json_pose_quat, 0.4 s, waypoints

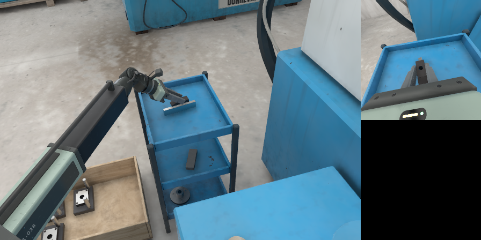R 95 -944 697, -48 -59 -65, -78 63 0, 27. Camera -498 -77 1516, 43 -61 -67, -86 -51 -8
{"arm": {"position": [0.095, -0.944, 0.697], "rotation": [0.376, 0.391, -0.821, 0.178], "gripper": 0.027}}

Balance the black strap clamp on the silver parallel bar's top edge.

{"arm": {"position": [0.096, -0.944, 0.694], "rotation": [0.377, 0.391, -0.820, 0.179], "gripper": 0.000}}
